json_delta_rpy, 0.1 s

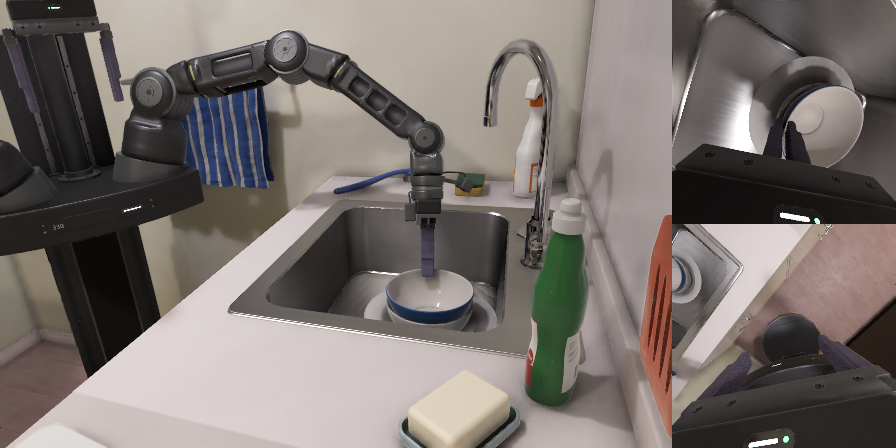R 321 -3 496, 1 0 -100, 0 -100 0, 110. L 577 511 105, 22 -22 -95, 70 -64 31, 8. Camera 1188 -104 560, -78 51 -37, 57 82 -7

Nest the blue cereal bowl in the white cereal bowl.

{"left": {"grip": 0.30}}
